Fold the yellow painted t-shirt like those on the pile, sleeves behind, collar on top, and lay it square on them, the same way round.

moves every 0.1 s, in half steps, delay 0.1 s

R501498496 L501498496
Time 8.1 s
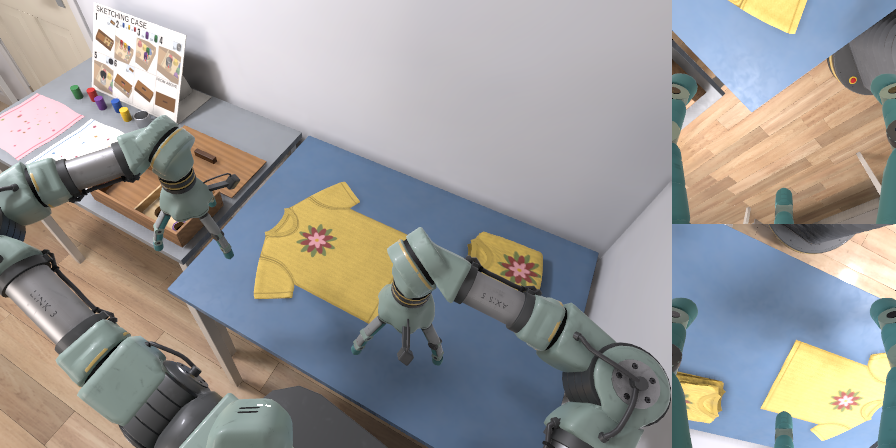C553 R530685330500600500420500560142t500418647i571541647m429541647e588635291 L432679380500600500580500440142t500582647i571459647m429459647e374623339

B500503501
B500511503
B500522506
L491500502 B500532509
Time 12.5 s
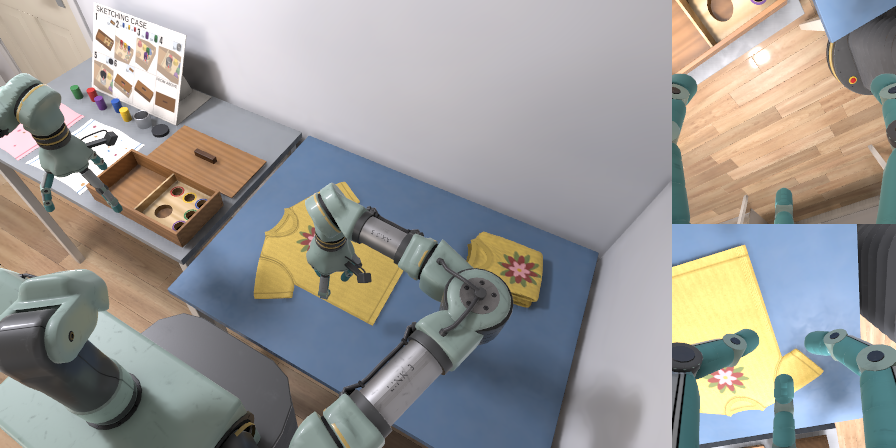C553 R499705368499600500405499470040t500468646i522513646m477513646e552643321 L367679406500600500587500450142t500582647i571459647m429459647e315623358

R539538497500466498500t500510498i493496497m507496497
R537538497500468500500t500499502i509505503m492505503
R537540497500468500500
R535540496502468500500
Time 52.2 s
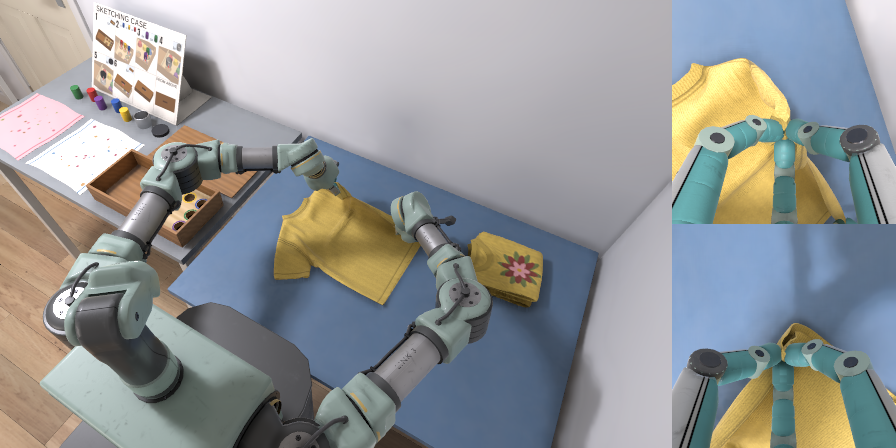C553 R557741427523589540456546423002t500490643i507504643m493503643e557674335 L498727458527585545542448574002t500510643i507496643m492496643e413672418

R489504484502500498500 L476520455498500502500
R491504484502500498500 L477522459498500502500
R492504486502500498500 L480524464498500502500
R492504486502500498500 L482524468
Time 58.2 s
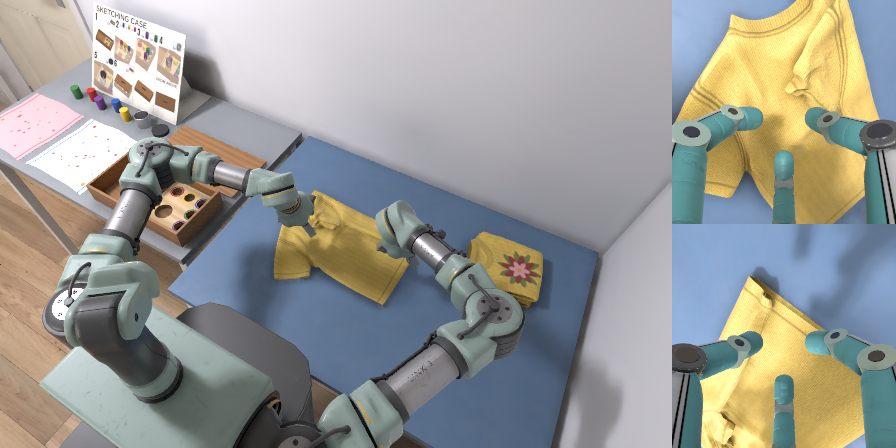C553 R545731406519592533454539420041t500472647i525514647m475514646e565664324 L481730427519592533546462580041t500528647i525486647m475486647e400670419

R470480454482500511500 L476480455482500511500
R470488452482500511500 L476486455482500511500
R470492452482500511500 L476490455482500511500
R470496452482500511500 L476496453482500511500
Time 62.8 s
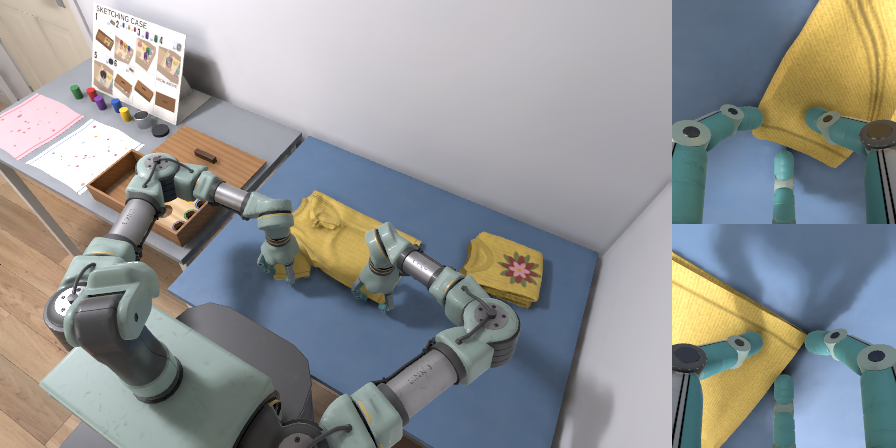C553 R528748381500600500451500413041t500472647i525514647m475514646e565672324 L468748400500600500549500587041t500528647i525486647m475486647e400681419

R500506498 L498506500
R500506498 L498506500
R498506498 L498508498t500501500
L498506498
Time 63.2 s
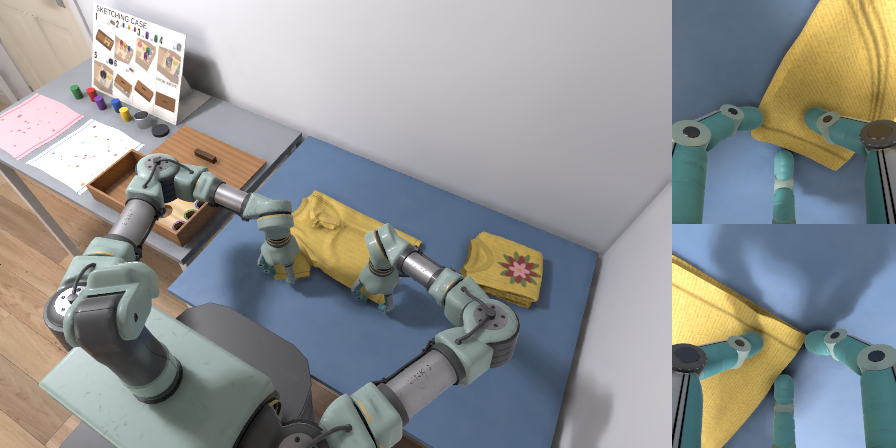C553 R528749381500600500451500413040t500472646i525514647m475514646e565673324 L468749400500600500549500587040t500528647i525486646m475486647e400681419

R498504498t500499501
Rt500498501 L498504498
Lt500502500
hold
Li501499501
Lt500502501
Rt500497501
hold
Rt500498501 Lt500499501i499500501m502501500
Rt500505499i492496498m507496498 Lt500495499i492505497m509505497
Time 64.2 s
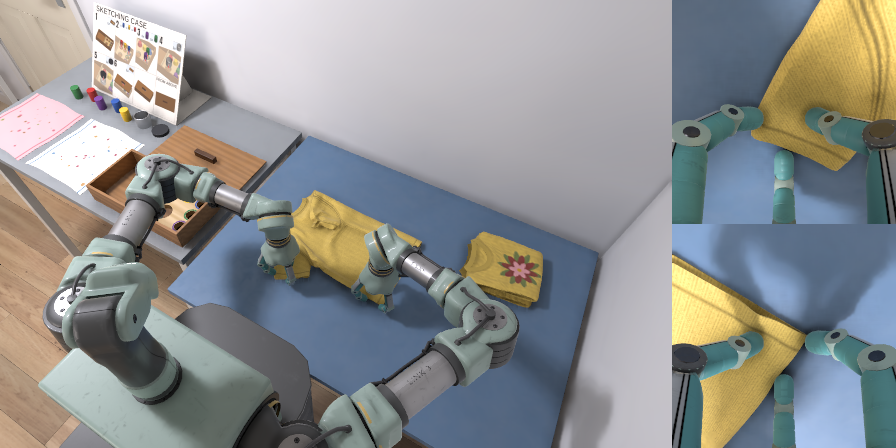C553 R528749382500600501451501413040t500472646i525514647m475514646e565673324 L467749400500600500549500587041t500528646i524486646m475486647e400682419

Rt500511496i485491494m514492494 Lt500487495i483510492m518510492
R499502496498500502500t500515494i481489491m519489491 L498504498t500484494i480512490m520511490
R499502496t500514495i484490492m516490492 Li486508494m514508494
Rt500508498i492495497m509495497 L498500498t500495499i495503499m505503499
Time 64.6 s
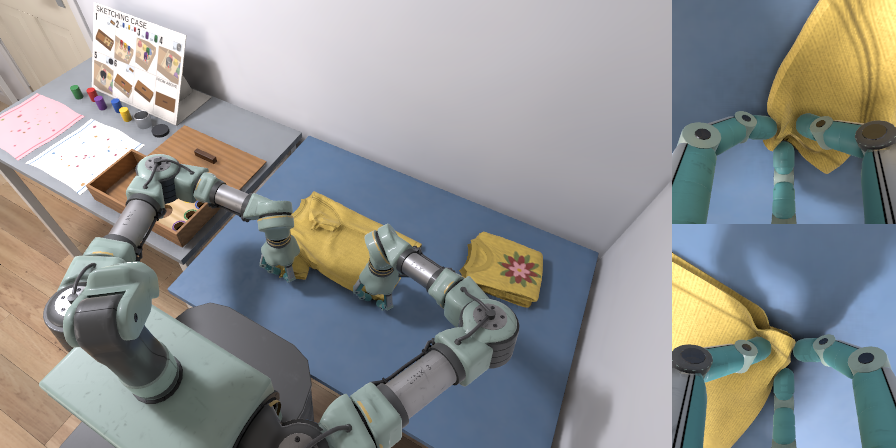C553 R528750382500600500451500413015t500482643i512507642m487507641e565673324 L468750400500600500549500587011t500517642i510494640m490494640e400682418

R498500498t500501502i499500502m501500502 L498500498t500500502i499499502m500499502
R498500498t500499502i502502503m499502503 L498502498t500502502i501498502m498498502
R498502498t500498502i503502503m497502503 L498504498t500503503i502497503m497498503
R498504498t500498502i503502502 Li503498503m497498503
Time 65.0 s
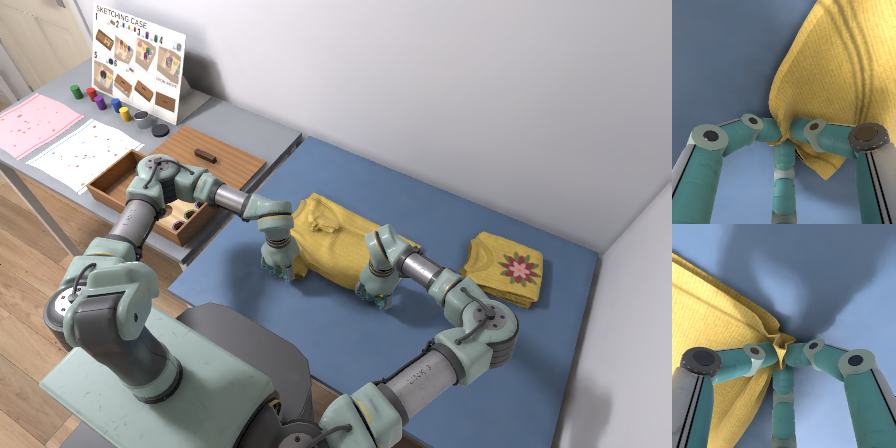C553 R528750381500600500451500413006t500487643i508505642m491505642e565673324 L467750400500600500549500587007t500514643i510495642m491495642e400682418

Rt500497502i503502502m496502502 Lt500504503i503498503m497498503
Rt500496503i503502502m497502502 L498504498m497498502
Ri503502502m497502502 Li502499501
Rt500495503i503502502m497502502 Lt500505503i503498501m496498502
Rt500492503i505503502m495503502 Lt500507503i506497501m494496502
Rt500491503i507504502m494504502 Lt500508503i507496502m492495503
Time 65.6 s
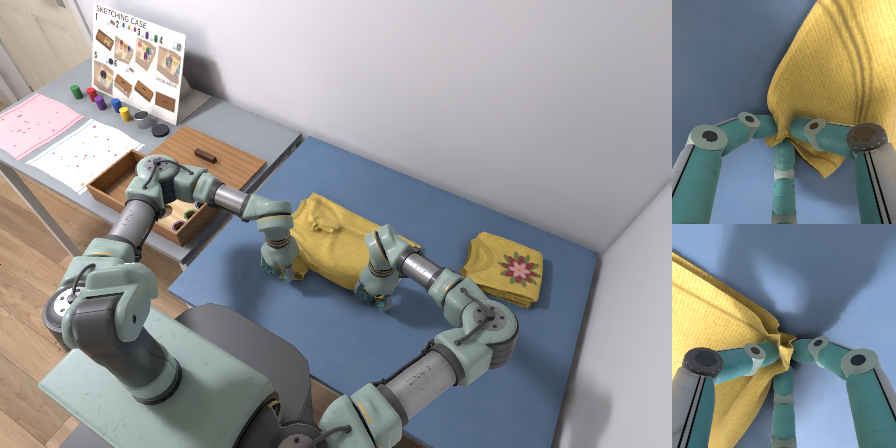C553 R528750381500600500451500413012t500487644i513507645m487507645e565673324 L467750400500600500549500587013t500515644i513492645m488493644e400682418

R500504498t500491503i507504502m493504502 L500504500t500508503
R500504498t500491503i507504502m494504502 L500504500t500509503i505497501m492496502
Rt500493503i504503501m496502501 Lt500506503i503498501m495497502
R500504498i502501501m499501501 L498504498t500506503i502499501m495497502
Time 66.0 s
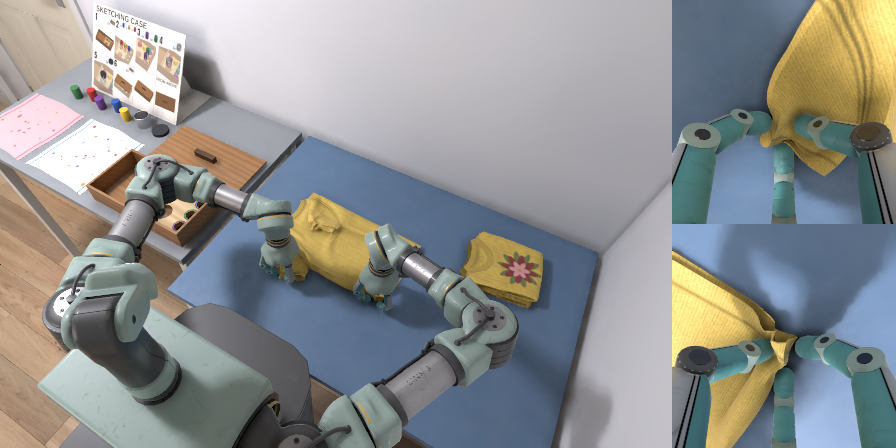C553 R528749381500600500451500413023t500481645i518510646m482510646e565673324 L468749400500600500549500587023t500519645i518489646m483490645e400682418

Rt500501500i495497498m505497498 Lt500501501i497502499m502501500
Rt500506498i489494495m511494495 Lt500496499i490506496m509505497
Rt500511495i483490491m517490491 Lt500490496i484509492m515509493
R498502498t500517492i478488486m521488486 L498504498t500483491i478513486m522513486
Rt500515492i481489487m519489487 Lt500483491i479512486m521512485
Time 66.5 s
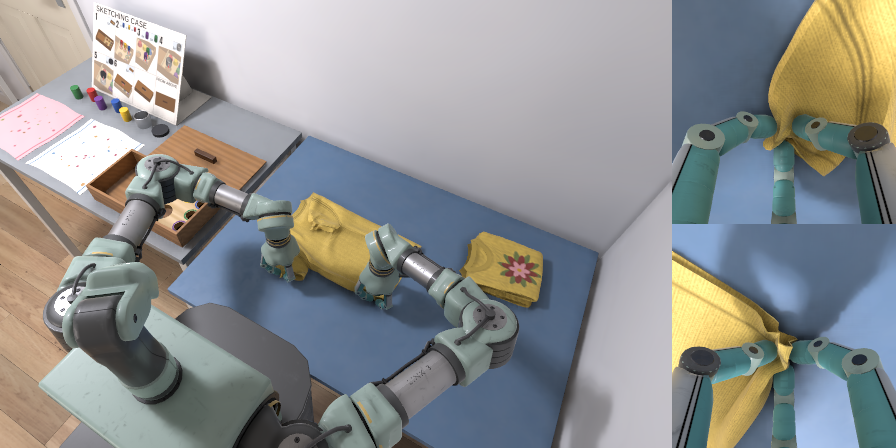C553 R528750382500600500451500413006t500487643i509505642m491505642e565673324 L468750400500600500549500587010t500514644i511494643m490494643e400682418

R496500497t500515492i480489486m520489486 Lm518510487
R498502498 L498500498i482509488m518509488
R498502498i481490487m519490487 L498502498t500487493m517509488
Rt500513493i482491488m518491488 L498504498t500488494i483509489m517509489
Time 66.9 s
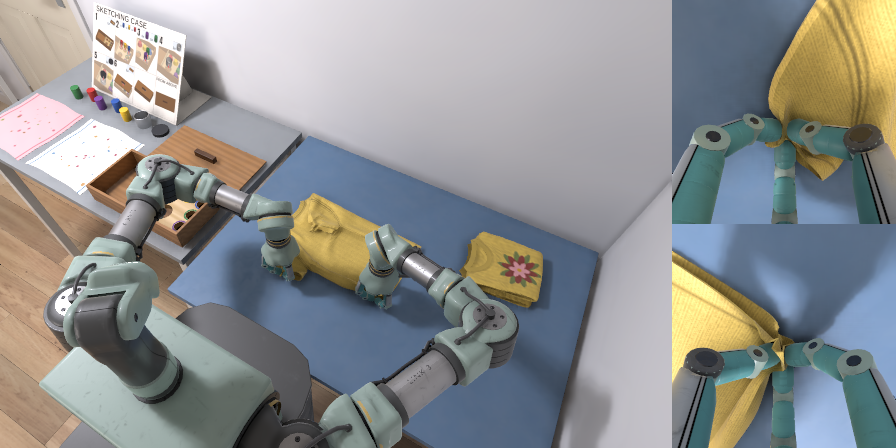C553 R528750381500600500451500413003t500489642i508504642m492504642e565673324 L468750400500600500549500587004t500511642i509496642m492496642e400682418

R498504498t500513494i483491489m517491489 Li484508490m516508490
Rt500512494i484491489m516491489 Lm515508490
Rt500511494i484492490m515492490 Lt500489495i485508491m514508491
Rt500514493i482490488m518490488 Lt500487493i482509488m517509488
Rt500516491i479488485m521488485 Lt500484491i478512484m521511484
R498502498i478488484m522488484 L498504498t500483490i477512483m522512483
Rt500517490i477488483m522488483
R498504498
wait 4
R499502496
hold
R498504498 L498502498
R498504498
hold
hold
R498500498 L498496498
R498498498 L498488498
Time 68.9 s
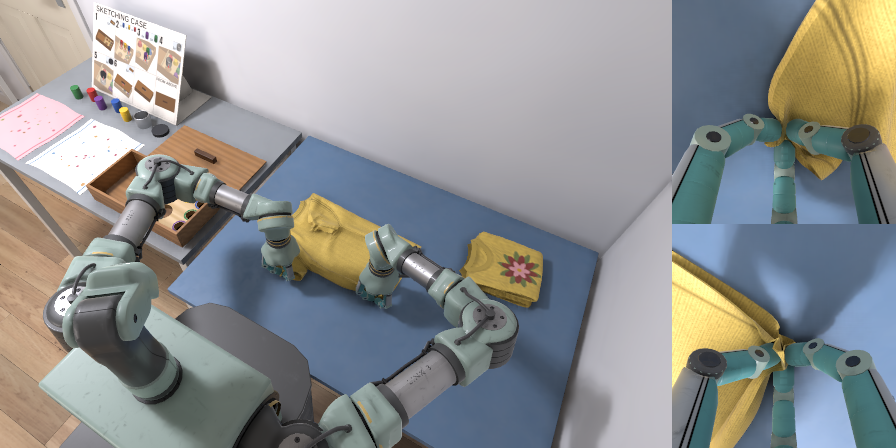C553 R528750382500600500451500413003t500490643i508504642m492504642e565673324 L468750400500600500549500587003t500510643i509496642m492496642e400682418

R498494498 L500478500t500483490
R500492498 L502470502
R500488498 L503466505
R502486500 L503464507
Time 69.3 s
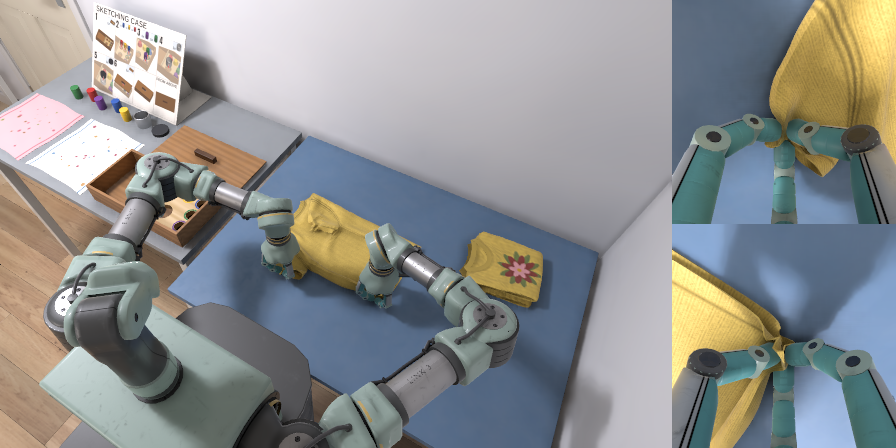C553 R528749382500600500451500413003t500490643i508504642m492504643e565673324 L468747400500600500549500587003t500510643i509496642m492496642e400680419

R502484502 L504464509
R502486502 L506464511
R502486502 L510462514
R504486503 L511462516500502502500
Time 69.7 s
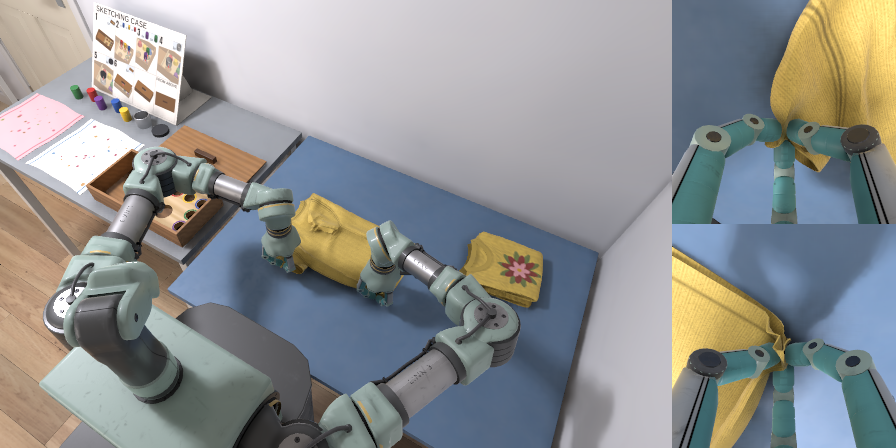C553 R528747382500600500451500413003t500490643i508504642m492504643e565672324 L469741402500600500549500587003t500510643i509496642m492496642e401676419

R505486505 L512464521
R505486507 L514466523
R507486507 L519466530
R506488509 L522464537
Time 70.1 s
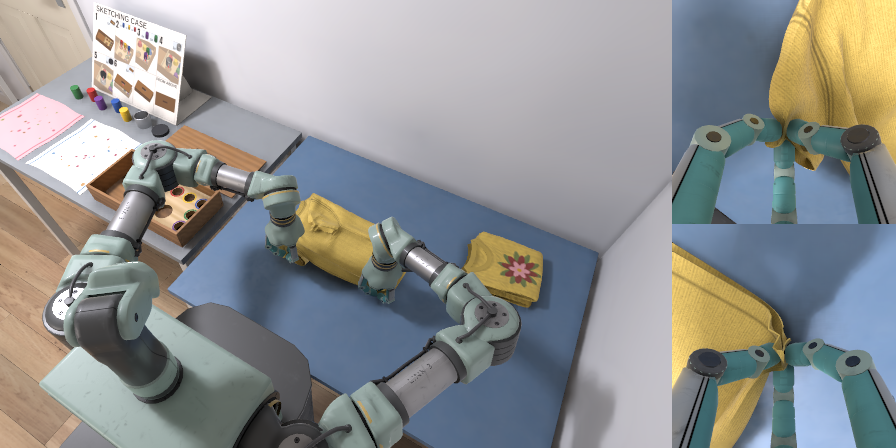C553 R529745383500600500451500413003t500490643i508504642m492504643e565670324 L471735406499600500550501586003t500510643i509496642m492496642e402672419

R508488512 L526466544
R510490514 L529468550
R512490514 L531476553
R512492512 L530482555502500498500
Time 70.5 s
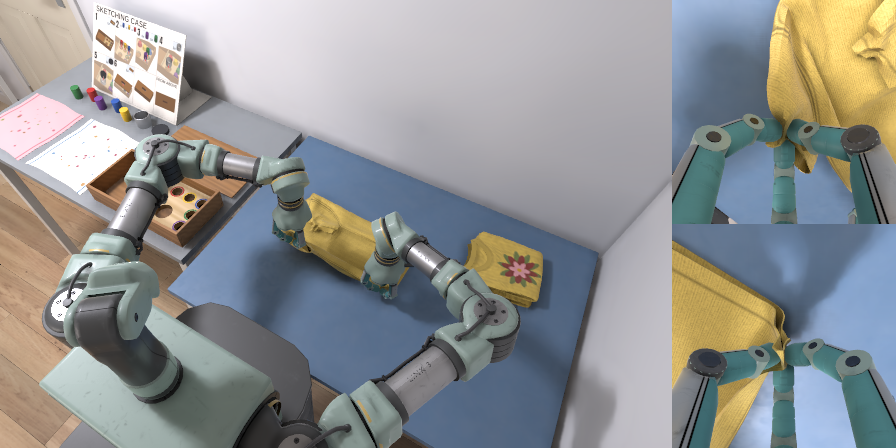C553 R531743386500600500451500413003t500490643i508504642m492504643e564669325 L476729415499600499550501587003t500510643i509496642m492496642e407666418

R510496512 L531492553
R510498514 L531500551
R510500514 L531508551
R512500514 L531514551
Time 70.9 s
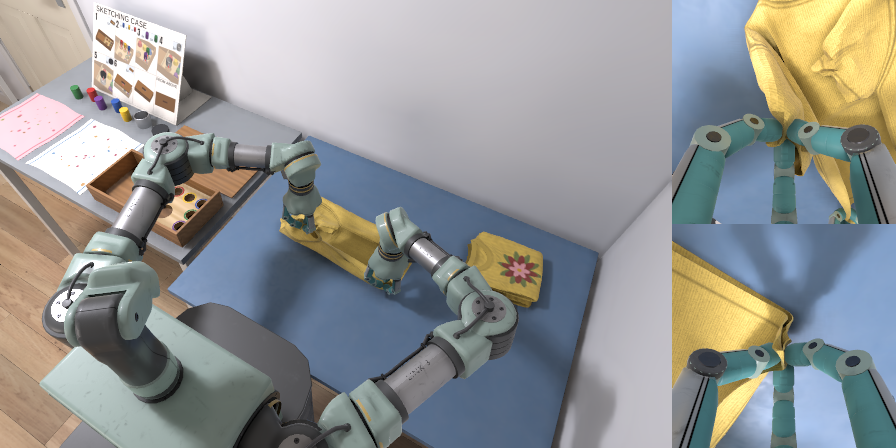C553 R533743388500600500451500413003t500490643i508504642m492504643e564669326 L481728423500600500550500586003t500510643i509496642m492496642e411665418

R510502514 L530518548
R508502512 L526520544
R506504511 L523520539
R506502509 L520520532
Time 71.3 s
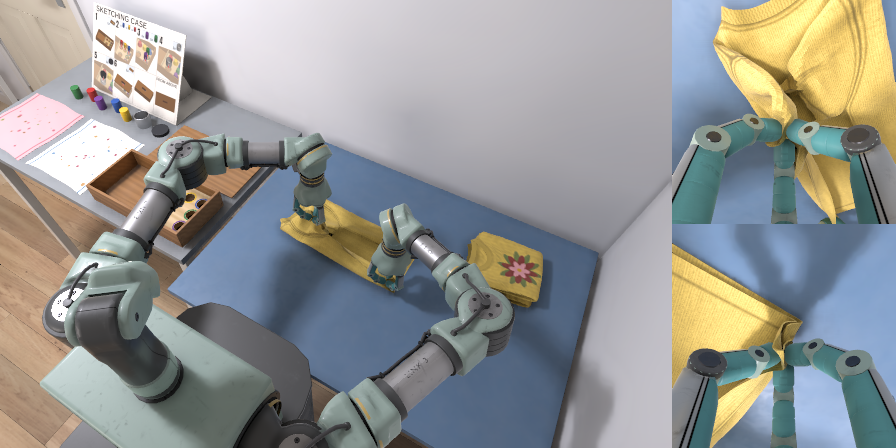C553 R535744391500600500451500413003t500490643i508504642m492504643e563669328 L487731433500600500550500586003t500510643i509496642m492496642e419667416

R506504509 L517520528
R505504507 L514522525
R503504505 L512522523
R503504505 L511522518
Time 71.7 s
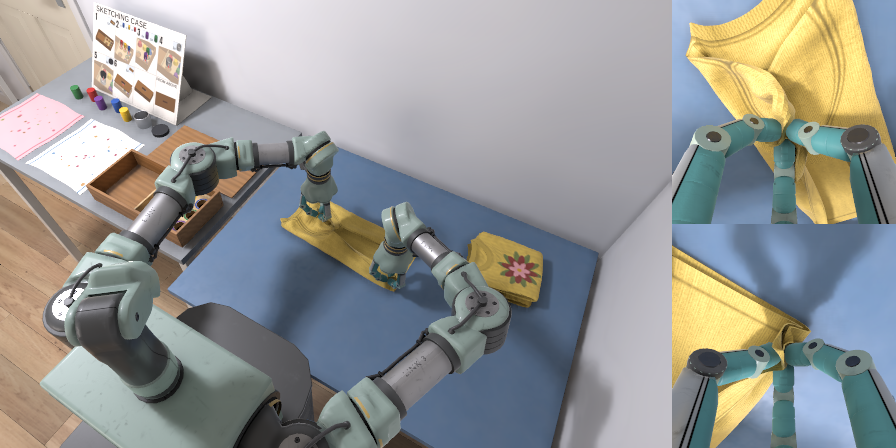C553 R536745393500600500451500413003t500490643i508504642m492504643e562670329 L491735438500600500550500586003t500510643i509496642m492496642e424670414

R503504505 L509520516
R501504504 L508520512
R502504502 L504520511
R500502502 L505518507
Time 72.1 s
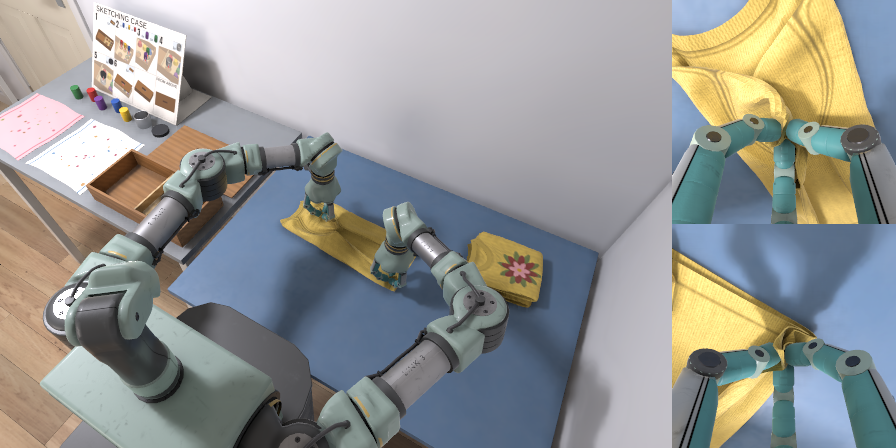C553 R537746394500600500451500413003t500490643i508504642m492504643e561671329 L493740442500600500550500587003t500510643i509496642m492496642e429673413

R500502500 L503516507
R500502500 L501514504
hold
hold
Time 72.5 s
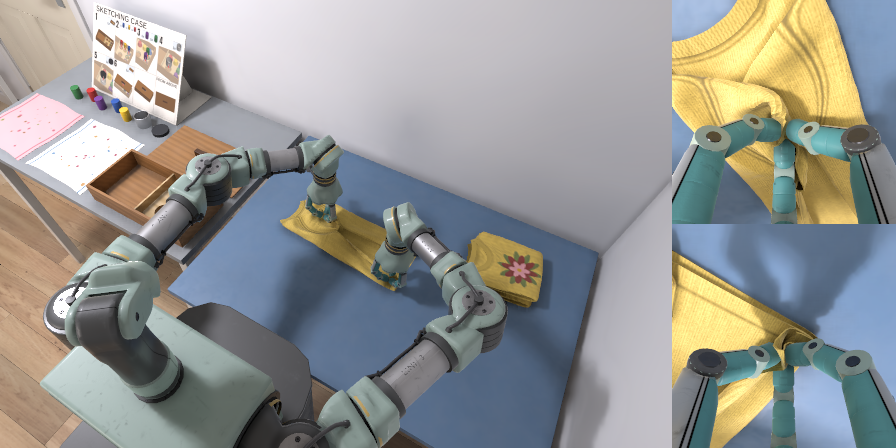C553 R538747395500600500451500413003t500490643i508504642m492504643e561671330 L494743444500600500550500587003t500510643i509496642m492496642e431675412

hold
hold
hold
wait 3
R498494498 L492488490
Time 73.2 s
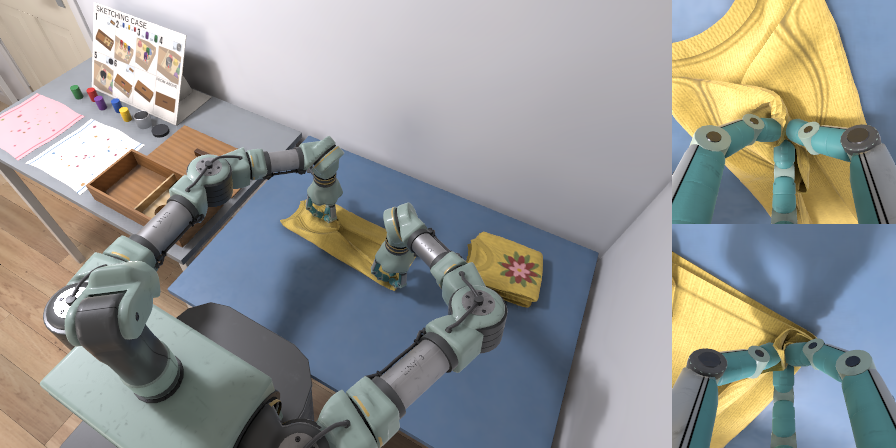C553 R538747395500600500451500413003t500490643i508504642m492504643e561672330 L494744444500600500550500586003t500510643i509496642m492496642e431675412

R497492495 L488478486
R495490493 L485468481
R494490491 L484466477
R494490491 L482466474
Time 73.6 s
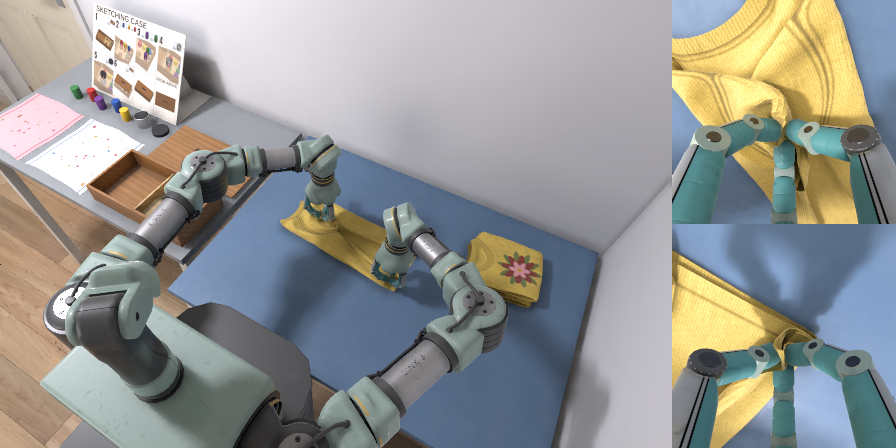C553 R537746394500600500451500413003t500490643i508504642m492504643e561671330 L492740442500600500550500586003t500510643i509496642m492496642e428673413

R496488491500502500500 L480466474498498500500
R496488491 L481466472
R496490491 L481468472
R494492489 L481470470
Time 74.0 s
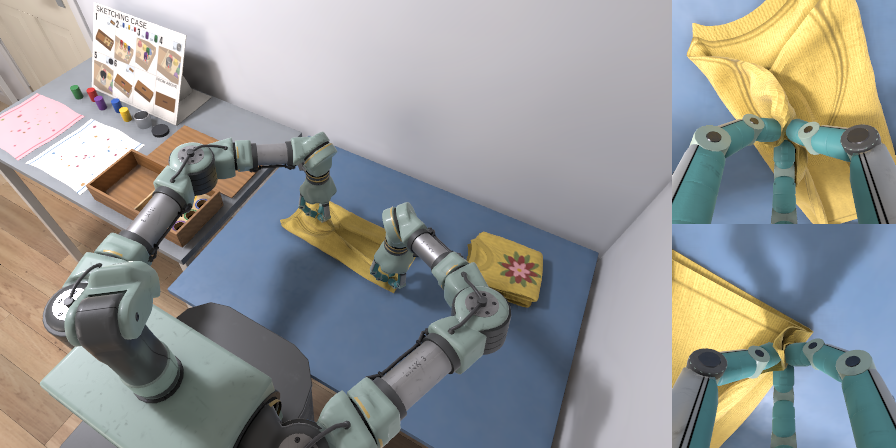C553 R537745393500600500450500413003t500490643i508504642m492504643e562670329 L490735437500600500550500587003t500510643i509496642m492496642e423670415

R494492489 L479474470
R492490486 L478476465
R492490486 L474478463
R492492486 L475480461
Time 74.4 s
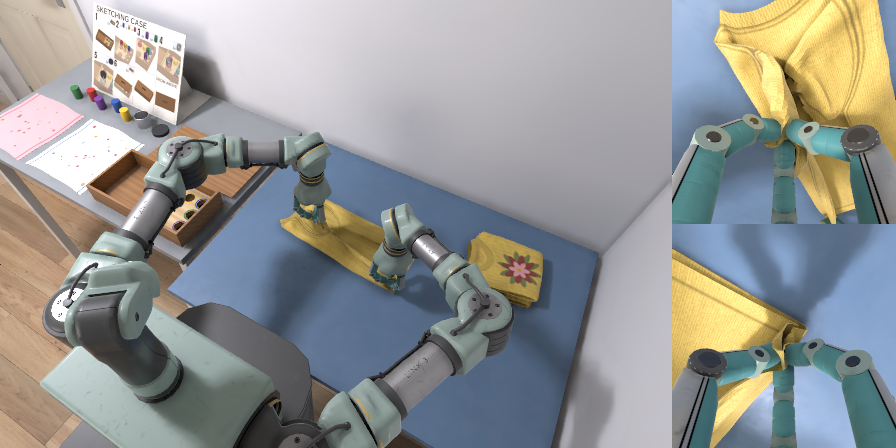C553 R536744391500600500450500413003t500490643i508504642m492504643e563669328 L486730432500600500549500587003t500510643i509496642m492496642e418667416

R494492487 L474484463
R494494489 L483490472
R497496493 L490496486
R500500500 L502506502
